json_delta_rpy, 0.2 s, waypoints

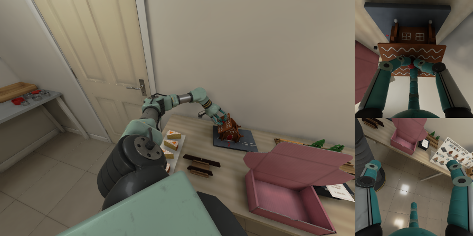R 235 -399 1253, 59 48 -65, 63 -78 0, 142, tips 0 -82 147, 71 41 147, -71 41 147. L 591 451 934, 54 -46 -71, 26 89 -38, 10, tips 0 8 146, 14 -8 146, -13 -8 146. Base. Head 62 40. Camera 63 76 1447, 36 68 -64, 88 -47 0

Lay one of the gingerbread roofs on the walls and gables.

{"right": {"position": {"x": -0.2, "y": 0.0, "z": 0.0}, "rotation": {"roll": 0.0, "pitch": 0.1, "yaw": 0.0}}, "left": {"position": {"x": 3.7, "y": -3.3, "z": -4.6}, "rotation": {"roll": 0.0, "pitch": -0.1, "yaw": 0.0}, "grip": 0.09, "thumb": {"thumb_x": 1.0, "thumb_y": -17.0, "thumb_z": -10.0}, "index": {"index_x": -29.9, "index_y": 13.0, "index_z": -21.0}, "middle": {"middle_x": 28.9, "middle_y": 11.1, "middle_z": -20.0}}, "base": {"forward": 0.1, "left": -0.1, "turn_left": 0.0}}
